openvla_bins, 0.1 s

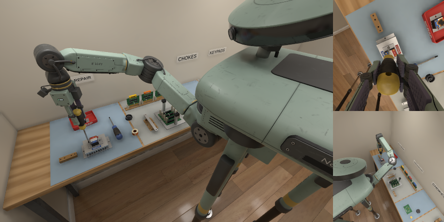R -362 27 622, -3 76 64, -11 -64 76, 30. Base. Camera 637, 3 -77 -64

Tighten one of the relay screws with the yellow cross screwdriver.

127 128 129 130 95 99 0 128 128 128
